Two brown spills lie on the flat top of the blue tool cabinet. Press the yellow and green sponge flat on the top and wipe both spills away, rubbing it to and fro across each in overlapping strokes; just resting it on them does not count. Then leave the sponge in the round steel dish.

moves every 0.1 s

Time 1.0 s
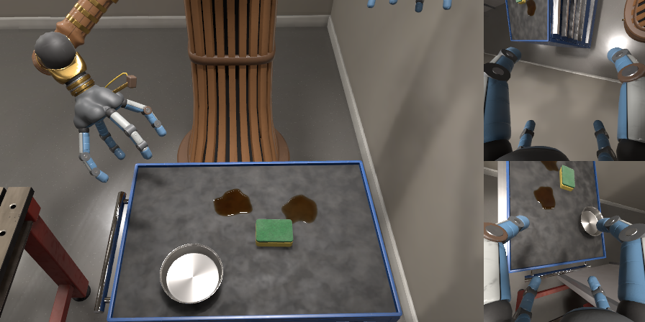C551 R437690409552576461436504423158t500408680i585500680m500585680r415500680e357692516 L623657528493583444423531556195t500610679i610500679m500390679r390500679e582577479

R548508484506498492500t500507500i493500500m500493500r507500500e523500472
R547508484506498492500t500500499i508500499m500508499r492500499e525500473
R547508484506498492500t500499499e526500474
R547509483506498491500i506500499m500506499r494500499e527500474
R547509483506497491500e528500475
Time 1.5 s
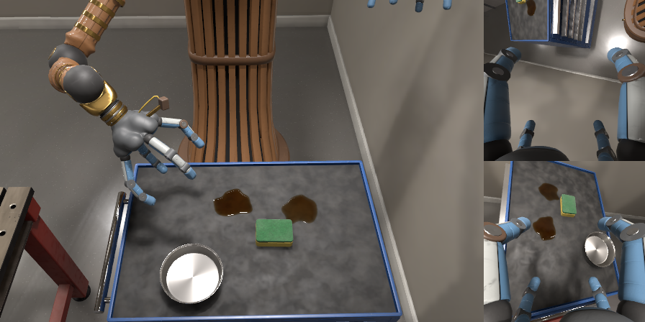C551 R463695400565572474442525422163t500409679i591500679m500591679r409500679e370691501 L623657528493583444423531556195t500610679i610500679m500390679r390500679e582577479

R547509484506497492500e530499476
R547509484506498492500e531498477
R547509483506498492500e532498478
R547509483505498491500e533497478
R547509484506498491500
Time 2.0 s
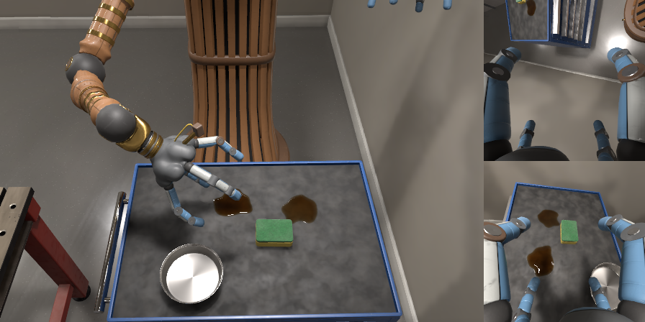C551 R490701391576564487451543424163t500408679i591500679m500592679r408500679e387689488 L623657528493583444423531556195t500610679i610500679m500390679r390500679e582577479

R546509484506499492500
R546510483506499492500
R547510483506498492500
R545509484505498492500
R541509485504499493500e539487483
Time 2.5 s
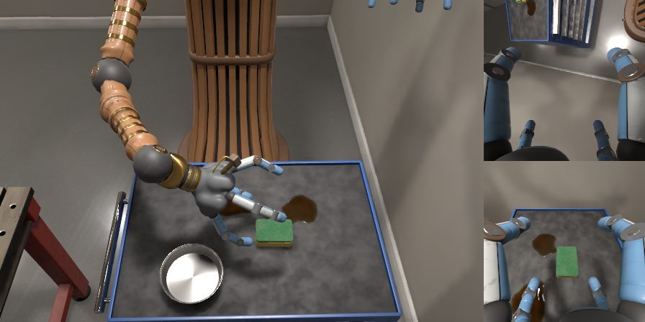C551 R516706382585553499462559429163t500408679i591500679m500592679r408500679e409685477 L623657528493583444423531556195t500610679i610500679m500390679r390500679e582577479

R531508489503500495500
R520504493
R509501497
hold
hold
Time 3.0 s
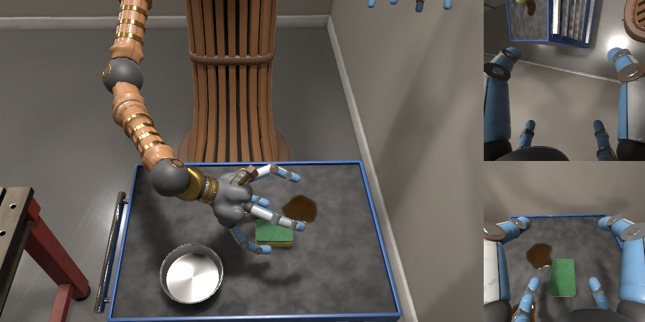C551 R524708379586550500464561430163t500408679i591500679m500592679r408500679e418682473 L623657528493583444423531556195t500610679i610500679m500390679r390500679e582577479

L499499501
hold
hold
hold
R498498502
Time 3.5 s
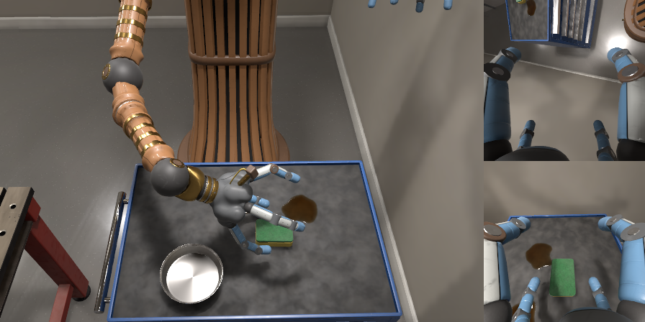C551 R524708379586550499464561430163t500408679i591500679m500592679r408500679e418682473 L623657528493583444423531556195t500610679i610500679m500390679r390500679e582577479

hold
R498499502
hold
hold
R502510503t500507500i496500500m500496500r504500500
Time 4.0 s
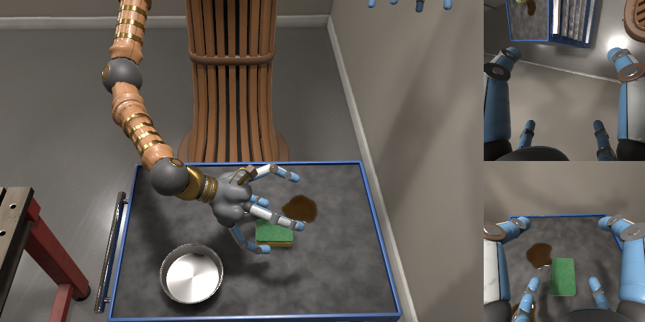C551 R524708379586550499464561430163t500409679i591500679m500591679r409500679e418682474 L623657528493583444423531556195t500610679i610500679m500390679r390500679e582577479

R505521504500500499500t500513500i490500500m500490500r510500500
R507528504t500514500i487500500m500487500r513500500
R506528503t500507500i487500500m500487500r513500500
R505522503t500503500i487500500m500487500r513500500
R502513502t500502500i487500500m500487500r513500500
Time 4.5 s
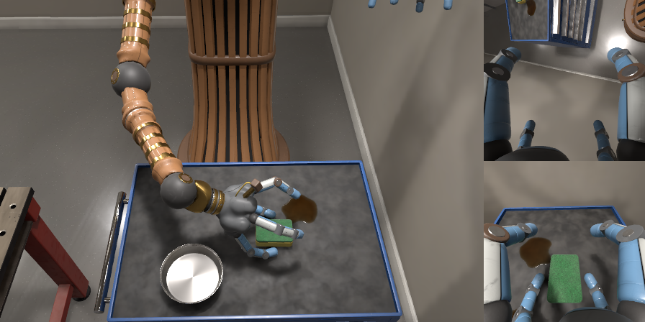C551 R528722380587550500464562430131t500423679i573500679m500573679r427500679e423687476 L623657528493583444423531556195t500610679i610500679m500390679r390500679e582577479

R500504501499501500500t500504500i488500500m500488500r512500500
Rt500507500i488500500m500488500r512500500
Rt500510500i488500500m500488500r512500500
Rt500511500i488500500m500488500r512500500
Rt500512500i488500500m500488500r512500500
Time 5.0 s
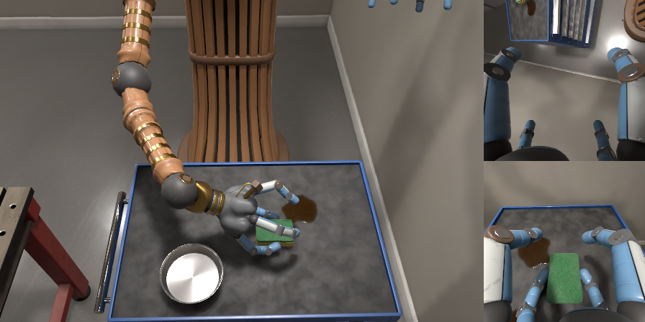C551 R528723380587550498464561430101t500436679i555500679m500556679r444500679e423688476 L623657528493583444423531556195t500610679i610500679m500390679r390500679e582577479

Rt500512500i488500500m500488500r512500500
Rt500512500i488500500m499488500r512501500
Rt500512500i488500500m499487500r513501500
Rt500512500i488500500m498487499r513502499
Rt500512500i489500500m498486499r514502499
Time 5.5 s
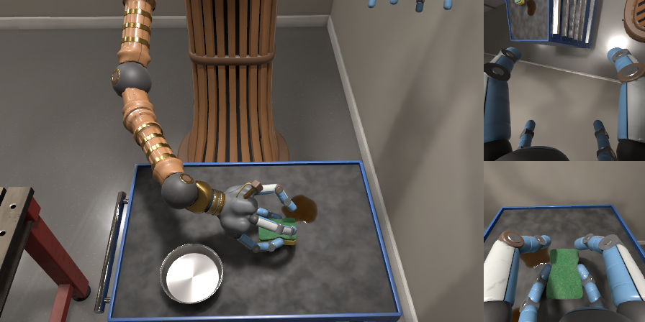C551 R528723380587550498464561430068t500455679i537500679m503543680r457497680e423688476 L623657528493583444423531556195t500610679i610500679m500390679r390500679e582577479

R500497502t500512500i495500500m498497499r504502499
R504493503500502501500i499500500m497496499r504503499
R510488505500504502500t500504498i492500497m497487496r512503496e497498499
R519485508501509503500t500501500i499500500m497495499r505503499
R526487511501513504500t500502500i498500499m497494498r506503498
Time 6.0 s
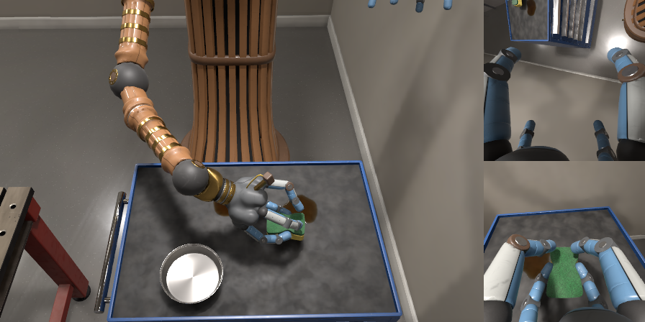C551 R534718381584553491455560434055t500465678i530500678m504539680r461497680e421688477 L623657528493583444423531556195t500610679i610500679m500390679r390500679e582577479

R531498514501514505500t500509497i489500495m496485493r516503493
R530509513500514505500t500502500i501500501m497497499r503503499
R522517509500512504500t500503499i496500499m496491497r509504497
R513518506500509502500t500496502i507500503m496502501r498504501e506507504
R506514504t500501500i497500499m496493498r507504498
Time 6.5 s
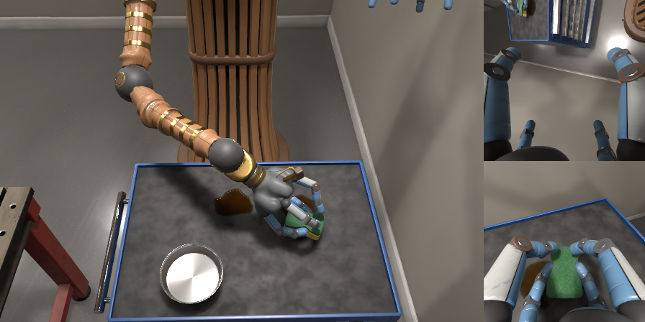C551 R547725385576559475438557446051t500468678i528500677m504539679r462496679e422694480 L623657528493583444423531556195t500610679i610500679m500390679r390500679e582577479

R502508503t500509496i487500494m496482493r518504493
R500503502t500516492i476500488m496471487r528504487
Rt500498501i504500502m496498499r502504499
Rt500498502i503500502m495495498r505506498
Rt500489506i519500508m493505504r495507504
